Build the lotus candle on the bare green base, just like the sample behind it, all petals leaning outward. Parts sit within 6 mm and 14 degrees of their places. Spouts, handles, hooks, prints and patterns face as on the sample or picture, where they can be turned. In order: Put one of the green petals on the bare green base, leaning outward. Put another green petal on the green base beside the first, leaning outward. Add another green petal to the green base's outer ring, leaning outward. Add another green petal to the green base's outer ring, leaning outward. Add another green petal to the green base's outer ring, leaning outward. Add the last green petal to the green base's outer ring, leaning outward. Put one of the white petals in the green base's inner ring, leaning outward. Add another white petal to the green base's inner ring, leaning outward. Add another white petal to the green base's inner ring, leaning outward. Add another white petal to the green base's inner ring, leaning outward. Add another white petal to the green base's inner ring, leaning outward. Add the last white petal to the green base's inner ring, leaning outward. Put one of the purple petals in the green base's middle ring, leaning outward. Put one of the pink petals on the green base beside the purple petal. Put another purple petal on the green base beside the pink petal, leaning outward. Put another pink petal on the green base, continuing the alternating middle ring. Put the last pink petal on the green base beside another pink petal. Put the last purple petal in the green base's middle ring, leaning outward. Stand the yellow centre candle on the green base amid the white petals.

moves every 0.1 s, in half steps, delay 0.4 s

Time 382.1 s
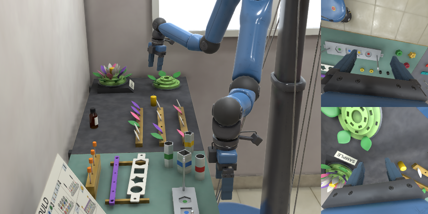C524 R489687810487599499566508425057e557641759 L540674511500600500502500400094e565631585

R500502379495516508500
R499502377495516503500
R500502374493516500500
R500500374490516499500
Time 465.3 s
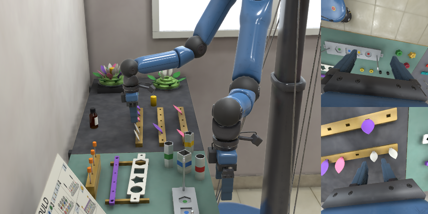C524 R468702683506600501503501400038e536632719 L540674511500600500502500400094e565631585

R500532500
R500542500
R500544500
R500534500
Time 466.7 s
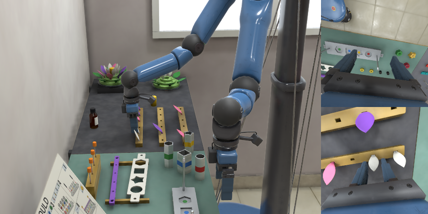C524 R468714683505600500503500400038e532629717 L540674511500600500502500400094e565631585

R500498500500500500497
hold
R500500500500500500497
hold
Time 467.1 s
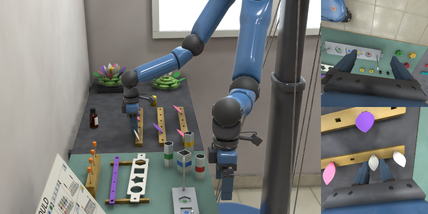C524 R468714683505600500503500400031e533629717 L540674511500600500502500400094e565631585

R501500502500500500497
hold
hold
R502500499
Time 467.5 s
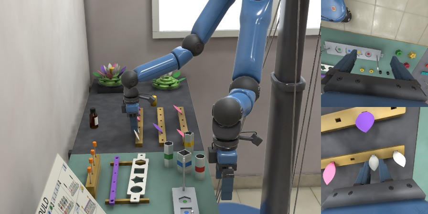C524 R468714683505600500503500400025e532629717 L540674511500600500502500400094e565631585

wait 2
R500486500
R500468500
R500442500
R501420502500496500500
R502410508500486500500
R506410522500474500500
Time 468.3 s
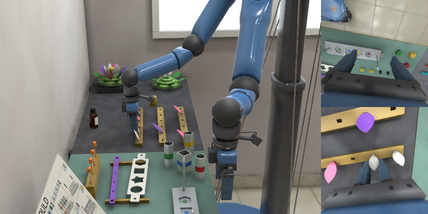C524 R468711683505600500503500400025e533630717 L540674511500600500502500400094e565631585

R513428553501468502500
R521452583501466502500
R529474604500462500500
R532490616498460501500
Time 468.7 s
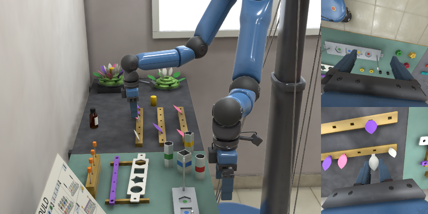C524 R468694684505600500511500401025e537632719 L540674511500600500502500400094e565631585

R533498622498460501500
R533502622500458500500
R532502621501458502500
R533500618501460502500
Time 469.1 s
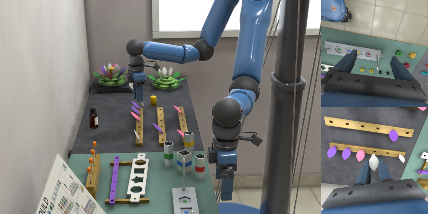C524 R473685703503600501537500407025e545638727 L540674511500600500502500400094e565631585

R533500618501460502500
R532502621500458500500
R532502621500458500500
R532500621501460502500
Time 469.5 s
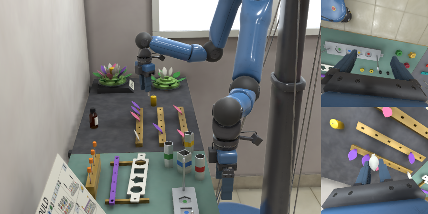C524 R480685730501600501564500423025e556643737 L540674511500600500502500400094e565631585

R532500621501460502500
R532502621500460500500
R532502621500460500500
R533500622500458500500
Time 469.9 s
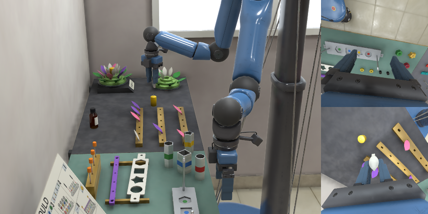C524 R488685756500600500584500446025e564644743 L540674511500600500502500400094e565631585

R533500622500458500500
R530500622500460500500
R533500622500460500500
R532502621500460500500
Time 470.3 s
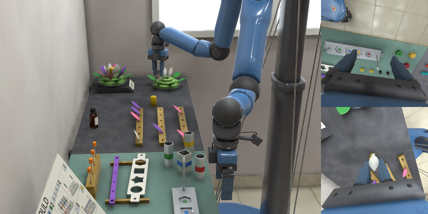C524 R495685782500600499596500474025e565644747 L540674511500600500502500400094e565631585

R532514616500460500500
R528526606500462500500
R521546578500474500500
R512560548502488499500
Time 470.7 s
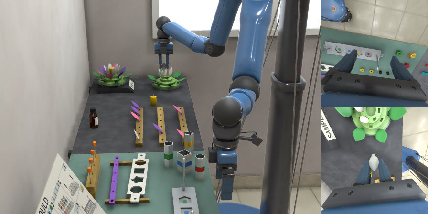C524 R502685808500600497600500504025e561643756 L540674511500600500502500400094e565631585

R506554522
R502536508503498501500
R501518502
R500506500
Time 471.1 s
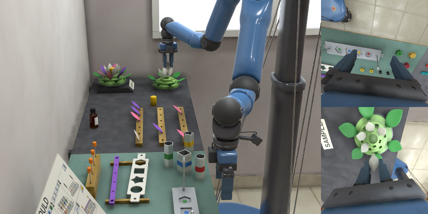C524 R507693827501600496596500527025e557639767 L540674511500600500502500400094e565631585

R500500500500500500500
hold
hold
R498504501503500501500
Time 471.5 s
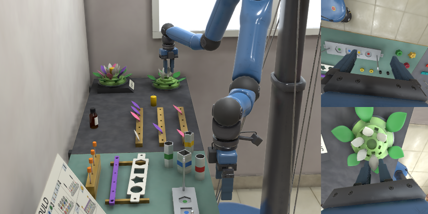C524 R508699829501600497596500528025e557639768 L540674511500600500502500400094e565631585

R498508501504502500500
R500510500504502500500
R500510500
R500512500
R500514500
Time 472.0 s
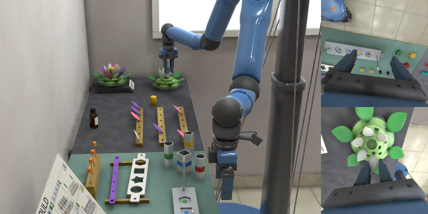C524 R508700829501600498596500528025e557639768 L540674511500600500502500400094e565631585

R500516500
R500518500
R500520500
R500518500
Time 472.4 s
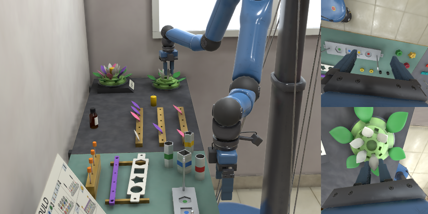C524 R508702829501600500596499527025e557639767 L540674511500600500502500400094e565631585

R500512500500500500496
R500512500499500498508
hold
hold
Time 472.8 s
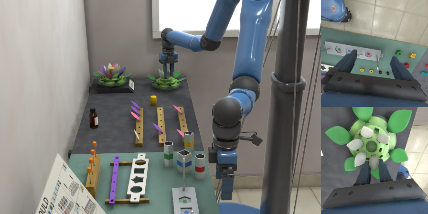C524 R508706829501600500596499527025e557639768 L540674511500600500502500400094e565631585

hold
hold
hold
R502508499504498502500
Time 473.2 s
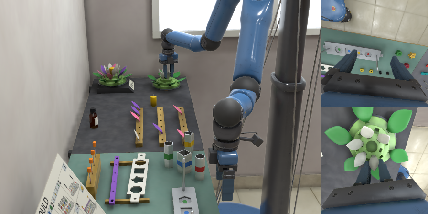C524 R508706829501600501596499527025e557639768 L540674511500600500502500400094e565631585

R501504497508498505510
R501502497507500503505
hold
hold
hold
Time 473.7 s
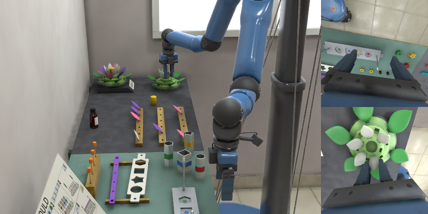C524 R508706829499600503596500528025e558639767 L540674511500600500502500400094e565631585

hold
hold
R500482500
R500460500500500500508
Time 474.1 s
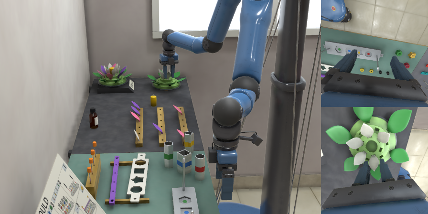C524 R508706829499600505596500527030e559640765 L540674511500600500502500400094e565631585

R499438494500504500500
R496424481500510500500
R489432451500518500500
R481452421500526500500
R475474396497534499500
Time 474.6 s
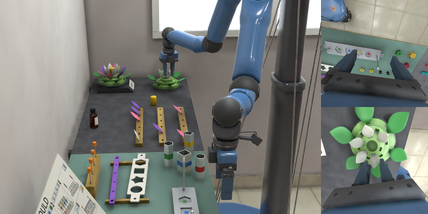C524 R508702829499600505596500527030e559640764 L540674511500600500502500400094e565631585

R473490384497536499500
R471498380498536501500
R471502377498538501500
R471502377497538499500
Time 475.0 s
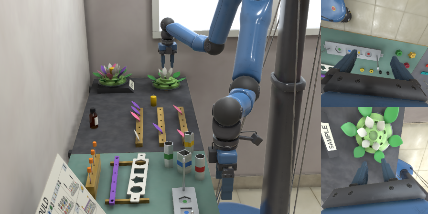C524 R505688819499600506599500515038e561642759 L540674511500600500502500400094e565631585

R470502378497538499500
R470502378497538502500
R470500378497538502500
R470500378498536501500
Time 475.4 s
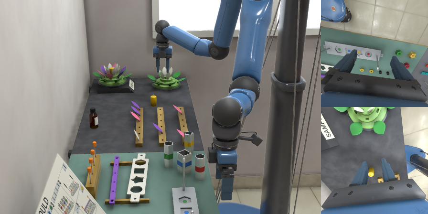C524 R499687793500600505599501486038e566644749 L540674511500600500502500400094e565631585

R470502378498536501500
R471502377497538502500
R471500377497538502500
R470500378498538501500
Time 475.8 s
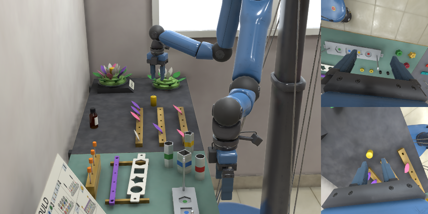C524 R493686766501600504591501459038e567645744 L540674511500600500502500400094e565631585

R470502378498538501500
R469500377497536502500
R469500377497536502500
R470500378498538501500
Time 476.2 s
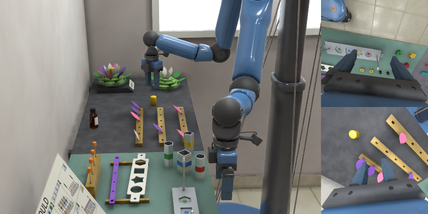C524 R486687740501600503576502435038e564644740 L540674511500600500502500400094e565631585

R470500378498538501500
R469500377498538501500
R470502378498538501500
R471510380498536501500
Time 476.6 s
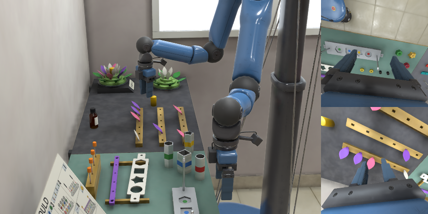C524 R480687713501600503555502417038e555642734 L540674511500600500502500400094e565631585

R474524390498534501500
R480544419499530503500
R487560450499526503500
R494558478497516502500
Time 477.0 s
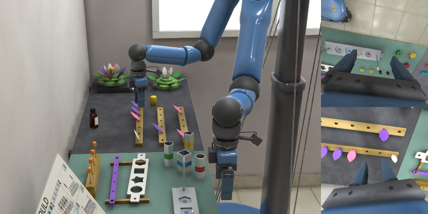C524 R473687687501600502529502404038e543636722 L540674511500600500502500400094e565631585

R499544494497508502500
R501524502
R500508500
hold
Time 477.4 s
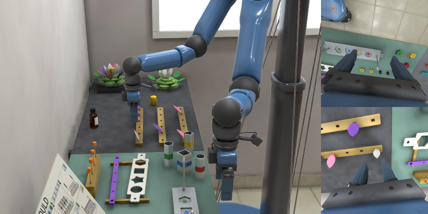C524 R469696668501600503506503400038e535628711 L540674511500600500502500400094e565631585

hold
hold
hold
hold
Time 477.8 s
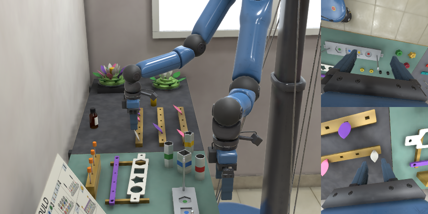C524 R469702668500600501502501400038e534628710 L540674511500600500502500400094e565631585

R498500501
hold
hold
hold
R500514500
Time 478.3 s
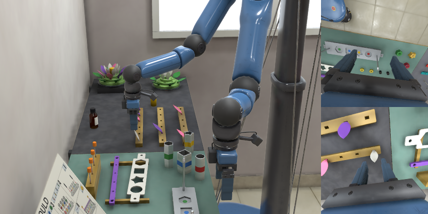C524 R468702667500600501502501400038e534628710 L540674511500600500502500400094e565631585

R500530500499500498500
R503538501
R502540499498498501500
R502534499
R500522500
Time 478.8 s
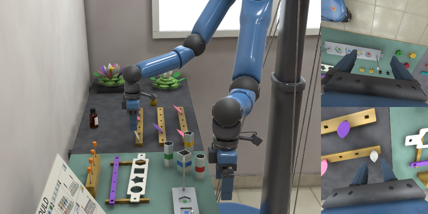C524 R468704667500600501502501400038e533627710 L540674511500600500502500400094e565631585

hold
R501502502
R500500500500502500497
R500500500500502500496
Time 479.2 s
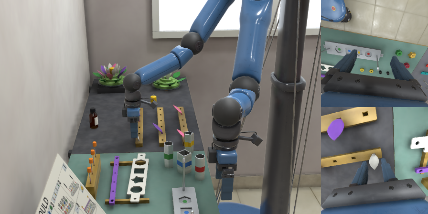C524 R468712667500600501503501400038e531625708 L540674511500600500502500400094e565631585

hold
R500500500500498500497
hold
R500498500500500500497
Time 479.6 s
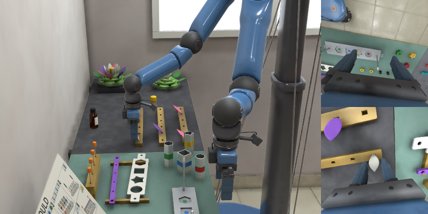C524 R468713667500600501503501400038e530624708 L540674511500600500502500400094e565631585

hold
R501500502500500500497
hold
R501500502500500500497
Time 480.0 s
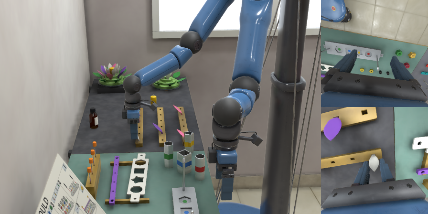C524 R468714667500600501503501400031e530624708 L540674511500600500502500400094e565631585

hold
hold
hold
hold
R500486500
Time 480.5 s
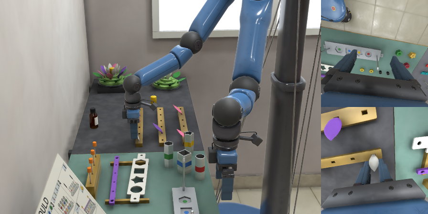C524 R468713667500600500503500400025e530624708 L540674511500600500502500400094e565631585

R500468500
R500444500500502500500
R501422502500506500500
R504410507500522500500
R506410518500540500500
R511428547500550500500
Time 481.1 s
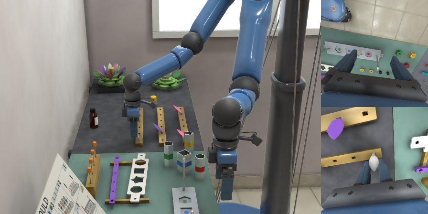C524 R468710667500600500503500400025e531626709 L540674511500600500502500400094e565631585

R521452578500556500500
R526474603501560502500
R530490617503564501500
R533498622502566499500
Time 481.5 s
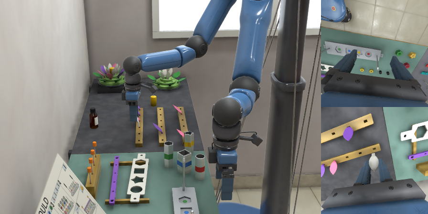C524 R469692669500600500486500401025e536630713 L540674511500600500502500400094e565631585

R532500621500566500500
R531502619503566501500
R532502621503566501500
R532502621503566501500
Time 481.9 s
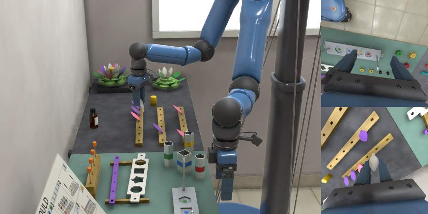C524 R474684690499600501445500417025e546638724 L540674511500600500502500400094e565631585

R534502620504564500500
R534500620504564500500
R532500621502566499500
R532502621502566499500
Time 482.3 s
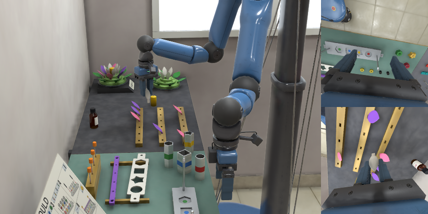C524 R481684716499600501412500453025e558643735 L540674511500600500502500400094e565631585

R532502621504566500500
R534502620504566500500
R532500621503564498500
R533500622503564498500
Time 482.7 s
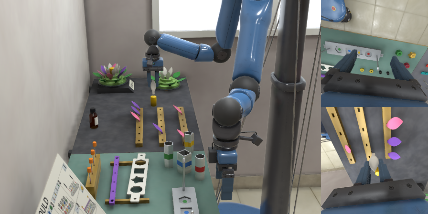C524 R489684742500600503400500501025e566645741 L540674511500600500502500400094e565631585

R533500622502566499500
R532500621502566499500
R534500620503566498500
R534502620503566498500
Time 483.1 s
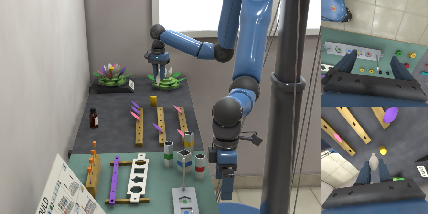C524 R496685768503600504412500548025e569645744 L540674511500600500502500400094e565631585

R532502621503564498500
R532500621502564496500
R534502620501564497500
R531512614502564499500
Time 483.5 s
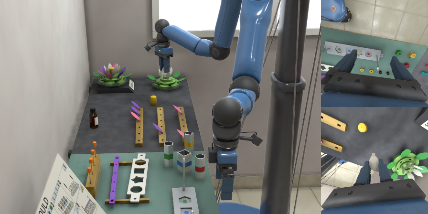C524 R503684794505600502446501584025e565644750 L540674511500600500502500400094e565631585

R527526605502558499500
R522546576502538499500
R512558544502520499500
R505552520
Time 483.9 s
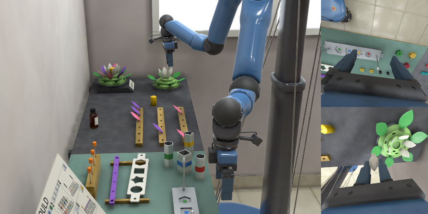C524 R510685820507600500492501600025e559641762 L540674511500600500502500400094e565631585

R501536506
R500520500
hold
hold
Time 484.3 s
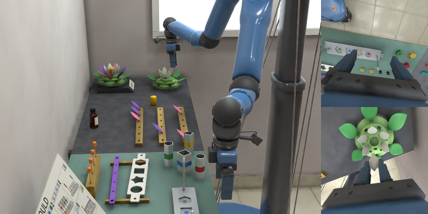C524 R515694836508600497523501597025e556637772 L540674511500600500502500400094e565631585

hold
R501502502501502502500
R501506502502502503500
R503510501
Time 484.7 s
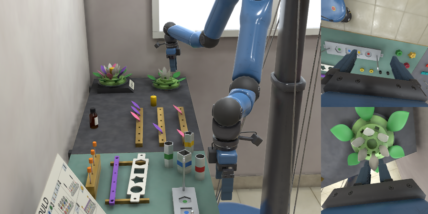C524 R515699837508600498523500597025e556637773 L540674511500600500502500400094e565631585

R503510501
R500512500
R500514500
R500516500
R498516501
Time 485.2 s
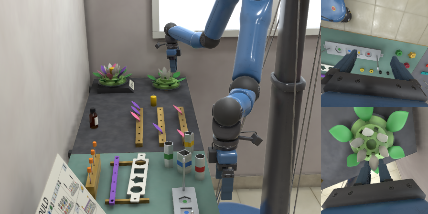C524 R515701837506600499524500597025e557637772 L540674511500600500502500400094e565631585

R500518500
R500520500
R501514502
hold
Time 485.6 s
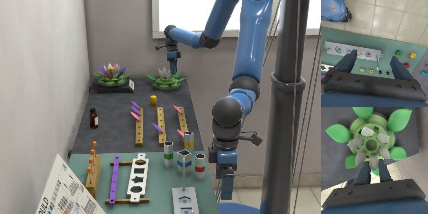C524 R515704837506600499524500597025e557637773 L540674511500600500502500400094e565631585

hold
hold
R503508501500502504500
R503504501501502509505
